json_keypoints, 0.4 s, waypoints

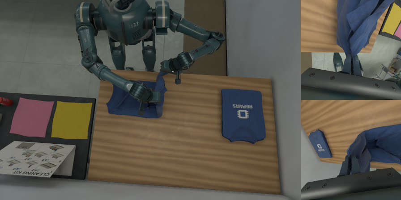R 526 176 1071, 5 44 -90, -8 -90 -44, 7. L 356 209 1051, -3 -44 -90, -8 -89 44, 4. Base. Camera 727 143 2018, -22 -1 -98, 2 100 -1
{"right": {"points": [520.8, 123.9, 1178.6, 527.3, 188.1, 1076.5, 525.2, 164.3, 1064.9]}, "left": {"points": [360.1, 261.7, 1158.6, 355.3, 198.4, 1056.0, 357.1, 219.8, 1045.6]}, "base": [0.0, 0.0, 0.000]}

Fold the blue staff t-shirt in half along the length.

{"right": {"points": [521.8, 134.5, 1178.7, 528.4, 198.9, 1076.8, 526.4, 175.2, 1065.1]}, "left": {"points": [361.4, 273.1, 1158.6, 356.7, 211.5, 1055.3, 358.2, 229.4, 1046.5]}, "base": [-0.8, -11.3, -0.001]}
